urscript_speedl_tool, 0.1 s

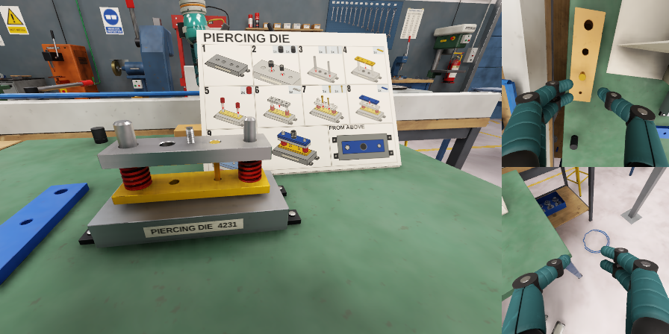R 505 77 54, 29 69 66, 91 1 -41, 44, tips 0 -31 146, 12 30 147, -12 30 147. L -128 38 614, 5 100 0, 21 -1 -98, 36, tips 0 27 145, 12 -26 146, -12 -26 146. Base. Head 46 26. Camera 1051, 0 44 90, 100 0 0

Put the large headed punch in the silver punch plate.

speedl(in_tool([0.000, 0.000, 0.000, 0.00, 0.00, 0.00]), a=5) # right
rq_move(165) # right
set_thumb([0.000, 0.000, 0.000]) # right
set_index([0.000, 0.000, 0.000]) # right
set_middle([0.000, 0.000, 0.000]) # right
speedl(in_tool([-0.008, -0.003, 0.118, -0.04, -0.12, 0.15]), a=5) # left
rq_move(183) # left
set_thumb([0.000, 0.000, 0.000]) # left
set_index([0.000, 0.000, 0.000]) # left
set_middle([0.000, 0.000, 0.000]) # left
set_base([0.000, 0.000, 0.00])
set_head([0.00, 0.00])
